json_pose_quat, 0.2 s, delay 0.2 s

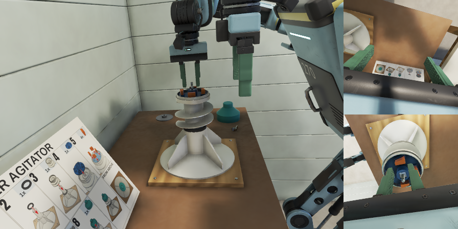R 464 -32 306, -1 0 -100, 100 3 -1, 31. L 341 265 380, 0 0 -100, 0 100 0, 110. Base. Camera 394 762 507, 17 -92 -36, -99 -14 -9
{"right": {"position": [0.464, -0.032, 0.306], "rotation": [0.002, -0.697, -0.717, 0.005], "gripper": 0.031}, "left": {"position": [0.341, 0.265, 0.380], "rotation": [0.000, 0.000, 1.000, -0.001], "gripper": 0.110}, "base": [0.000, 0.000, 0.000]}

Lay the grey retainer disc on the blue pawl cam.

{"right": {"position": [0.473, -0.115, 0.312], "rotation": [-0.026, -0.637, -0.770, 0.027]}, "left": {"position": [0.342, 0.265, 0.380]}}
